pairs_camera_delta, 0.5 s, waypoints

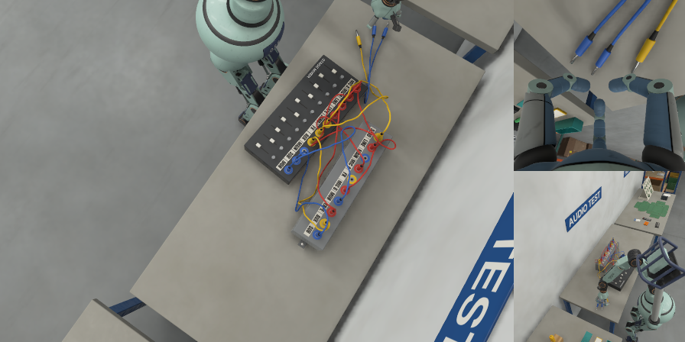R 433 -554 1363, 4 -1 100, -99 -14 4, 31, tips 0 -23 133, 20 12 133, -20 12 133. Base. Camera 2143, 0 -21 -98

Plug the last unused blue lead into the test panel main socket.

position x=+2 y=-2 z=+26 rotation rx=-0.2 ry=-0.1 rz=+1.2 grip=+1 thumb thumb_x=+0 thumb_y=-1 thumb_z=+0 index index_x=+0 index_y=+0 index_z=+0 middle middle_x=+0 middle_y=+0 middle_z=+0
